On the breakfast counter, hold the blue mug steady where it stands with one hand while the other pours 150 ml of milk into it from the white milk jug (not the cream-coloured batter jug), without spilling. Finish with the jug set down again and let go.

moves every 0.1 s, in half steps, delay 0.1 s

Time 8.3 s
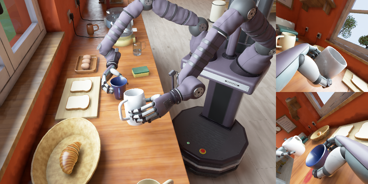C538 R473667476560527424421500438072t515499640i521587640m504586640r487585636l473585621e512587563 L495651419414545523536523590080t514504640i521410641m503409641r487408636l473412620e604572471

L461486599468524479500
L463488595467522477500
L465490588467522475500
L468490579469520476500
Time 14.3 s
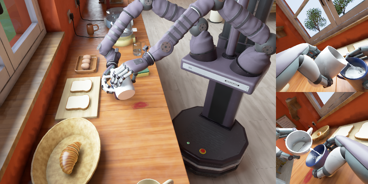C538 R473667476559527424421500438072t515499640i521587641m504586640r488585636l473585621e512587563 L480649456455588490577545546080t517504640i521410641m504409641r487409636l473412620e594576523

L513514477540500515500
L515516470540500515500
L515514468540500515500
L516510465541500516500
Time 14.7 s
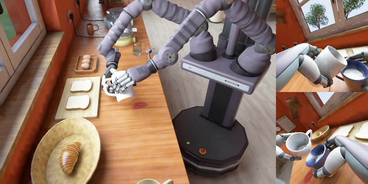C538 R473667476559527424421500438072t515499640i521587641m504586640r488585636l473585621e512587563 L482653452448585510573539556080t517504640i521410641m504409641r487409636l473412620e596571506

L515508468541502516500
L515510468540502515500
L513510475534500514500
L509508483527500512500
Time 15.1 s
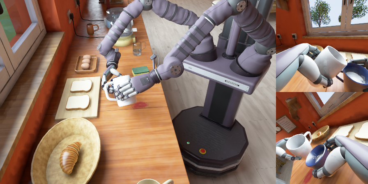C538 R473667476559527424421500438072t515499640i521587641m504586640r488585636l473585621e512587563 L483655448441575529570531564080t517504640i521410641m504409641r487409636l473412620e600569485

L507502492
hold
L506496501503500500500
hold
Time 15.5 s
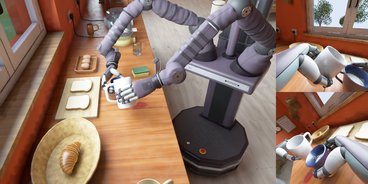C538 R473667476559527424421500438072t515499640i521587641m504586640r488585636l473585621e512587563 L484656447438569536569527567080t517504640i521410641m504409641r487409636l473412620e602571477

hold
hold
L503496500
hold
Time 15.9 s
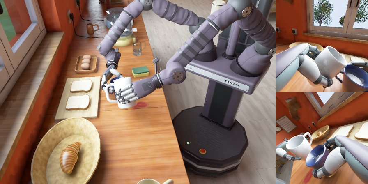C538 R473667476559527424421500438072t515499640i521587641m504586640r488585636l473585621e512587563 L484656447438570536569527567080t517504640i521410641m504409641r487409636l473412620e603571476

hold
hold
hold
L505494493502498503500
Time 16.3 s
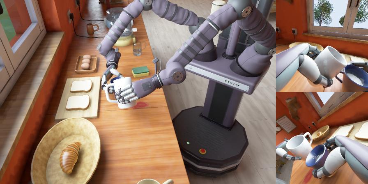C538 R473667476559527424421500438072t515499640i521587641m504586640r488585636l473585621e512587563 L484656447438570536569527567080t517504640i521410641m504409641r487409636l473412620e603571476

L510494487506494508500
L517492474511488511500
Rr500498500 L523492462515484516500
L530490441520480520500e506508472
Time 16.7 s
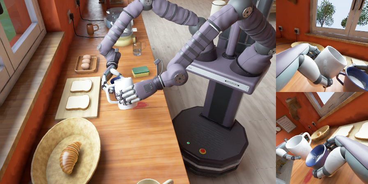C538 R473667476559527424421500438072t515499640i521587641m504586640r488585636l473585621e512587563 L485656444434565536565527571080t517504640i521410641m504409641r487409636l473412620e603571475

L538492425524476522500
L545492409524474522500
L549496401524472522500
L551498397523472520500
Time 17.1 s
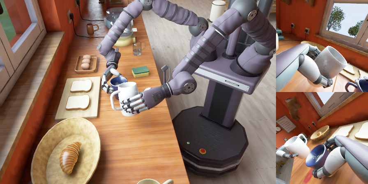C538 R473667476559527424421500438072t515499640i521587641m504586640r488585636l473585621e511587563 L490654431421552534551523583080t517504640i521410641m504409641r487409636l473412620e605572470

L550500395524472517500e514520453
L550504395522472516500e512520457
L550506395521472514500e510522461
L553512395520472512500
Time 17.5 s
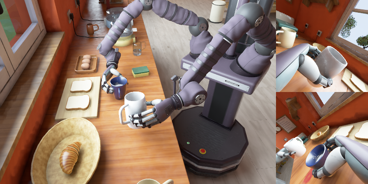C538 R473667476559527424421500438072t515499640i521587641m504586640r488585636l473585621e511587563 L498654412412539526534515593080t516504640i521410641m504409641r487409636l473412620e608575461

L551516397519472511500
L550522398517470509500
L549530403513468507500
L542536417509466505500
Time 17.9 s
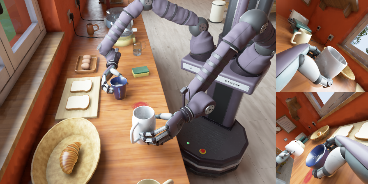C538 R473667476559527424421500438072t515499640i521587641m504586640r488585636l473585621e511587563 L506658393406531515517506598080t516504640i521410641m504409641r487409636l473412620e610579455

L534538433505468503500t503463497e472536499
L525538455503474500500
L516536472500480500500
L510528484500486500500
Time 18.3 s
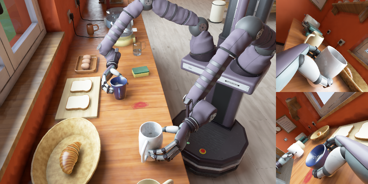C538 R473667476559527424421500438072t515499640i521587641m504586640r488585636l473585621e511587563 L511665381404529499500502600079t517504640i521410641m504409641r487409636l473412620e607584453

L505524493
L505514496
L504510499
hold
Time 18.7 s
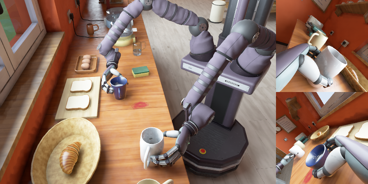C538 R473667476559527424421500438072t515499640i521587641m504586640r488585636l473585621e511587563 L512669379404529495495502600079t517504640i521410641m504409641r487409636l473412620e604588453

L503500500
hold
hold
L503496500
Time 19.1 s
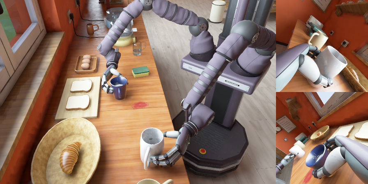C538 R473667476559527424421500438072t515499640i521587641m504586640r488585636l473585621e511587563 L512669379404529494495503600079t518504640i521410641m504409641r487409636l473412620e604589453

hold
hold
Lt500464497
Rt500509500i500494499m500498500r500499500 L503498500t500478500i500512499m500507499r500503500
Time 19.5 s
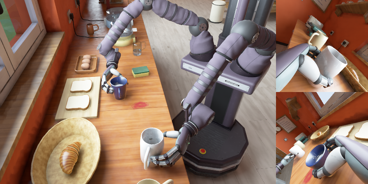C538 R473667476559527424421500438072t515499640i521587641m504586640r488585636l473585621e511587563 L512669379404529494495502600079t518504640i521410641m504409641r487409636l473412620e604588453

Rt500501500i500499500m500499500r500499500 Lt500496500i500502500m500501500r500501500
Rt500498500i500502500m500502500r500502500l500502500 Lt500502500i500498500m500498500r500498500l500498500
Rt500496500i500504500m500504500r500504500l500504500 Lt500504500i500496500m500496500r500496500l500496500
Rt500492500i500508500m500509500r500510500l500512500 Lt500509500i500493500m500492500r500492500l500489500
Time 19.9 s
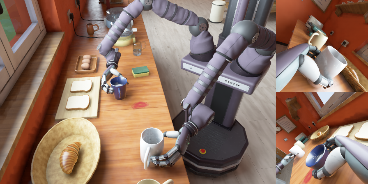C538 R473667476559527424421500438076t515497640i521588641m504587640r488586636l473586621e511587563 L512669379404529494495502600084t517507640i521408641m504408641r487408636l473411621e604589453

Ri500506500m500507500l500508500 Lt499508500i500493500m500494500r500495500
Rl500506500 Lt498504500i500498500m500498500
Rl500503500 Ll500498500
R501496504t500490499i500510500m500510500r500511500l500512500 L506498501t499509498i500491500m500491500r500490500l500491499
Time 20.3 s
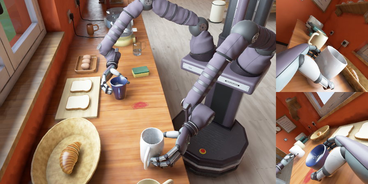C538 R473667476559527424421500438090t515490640i521595641m504595640r488595636l473596621e511587563 L512669379404529494495502600098t516514640i521402641m504402641r487402636l473401620e604589453

R496492511t500486498i500515500m500515500r500515500l500512499 L516494500t499511497i500488500m500489500r500488500
R486486521 L530490502
R477480533l500504498 L545482503t500503499l500498499
R469474545 L559476504l500497499
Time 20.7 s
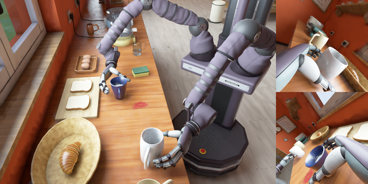C538 R472666478559527424421500438114t515477638i521609641m504609641r488609636l472608620e512587564 L514669380404529494495502600114t515524637i521391641m503391641r487390636l472392619e605587453

R460466556 L572466505
R454458561t500499500 L582460504
R452454565 L584454503
R454446561 L581446503
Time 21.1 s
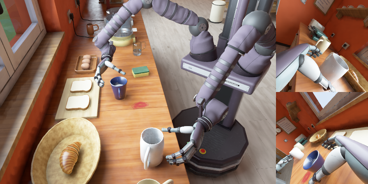C538 R464661487559528424421500438114t515475637i521610641m504610641r488610636l472611618e512586567 L526663380404529494495502600114t515525637i521390641m504391641r487390636l472391619e612579452

R459438558 L572438505e559442510
R467430549 L562432505e556442517
R476430537 L546432504e550448519
R483436524 L532438503e544458517
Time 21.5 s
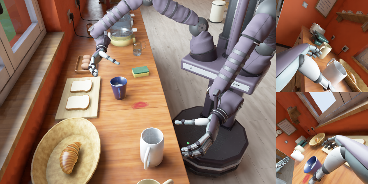C538 R457650497559528424421500438114t515475637i521610641m504610641r488610636l472611618e513584570 L538653381404529494495502600114t515525637i521390641m504391641r487390636l472391619e623569453

R491448515 L521448501e532468515
R498462507 L514462502
L508478501
hold
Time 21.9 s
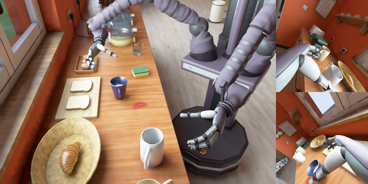C538 R455642499559528424421500438114t515475637i521610641m504610641r488610636l472611618e515580572 L541645381404529494495502600114t515525637i521390641m504391641r487390636l472391619e629562456

R503496500
hold
hold
hold
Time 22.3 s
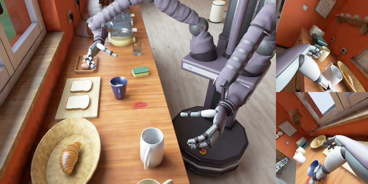C538 R455641499560527424421500438114t515475637i521610641m504610641r488610636l472611618e516580572 L542644381404529494495502600114t515525637i521390641m504391641r487390636l472391619e630562457

hold
hold
hold
hold
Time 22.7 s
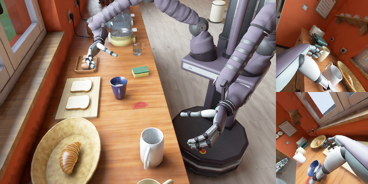C538 R455641499559527424421500438114t515475637i521610641m504610641r488610636l472611618e516580572 L542644381404529494495502600114t515525637i521390641m504391641r487390636l472391619e630562457

hold
hold
hold
hold
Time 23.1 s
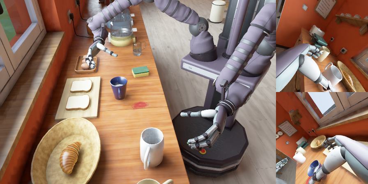C538 R455642499559527424421500438114t515475637i521610641m504610641r488610636l472611618e516580572 L542644381404529494495502600114t515525637i521390641m504391641r487390636l472391619e630562457

hold
hold
hold
hold
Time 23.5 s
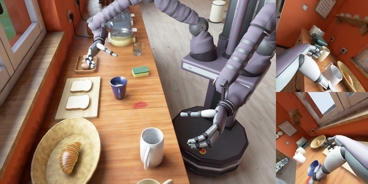C538 R455642499559527424421500438114t515475637i521610641m504610641r488610636l472611618e516580572 L542644381404529494495502600114t515525637i521390641m504391641r487390636l472391619e630562457

done
